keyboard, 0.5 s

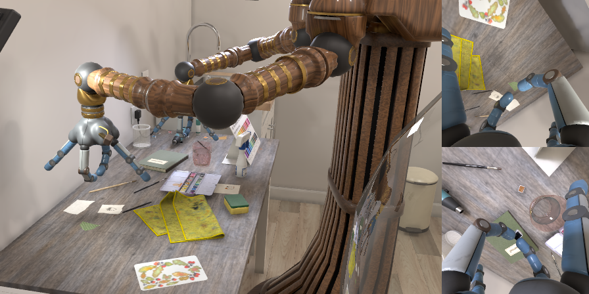R -134 630 1963, 1 100 9, -28 9 -95, 9, tips 0 -14 163, 136 0 166, 0 15 163, -137 0 165. L -332 529 1243, 0 100 0, -21 0 -98, 20, tips 0 20 163, 146 0 157, 0 -20 163, -146 0 157. Base. Camera 749, 1 33 95, 100 -3 0

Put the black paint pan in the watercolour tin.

R> d30 f22 s131 i2 q5 x3 thumb 0 0 1 ring 0 0 -1
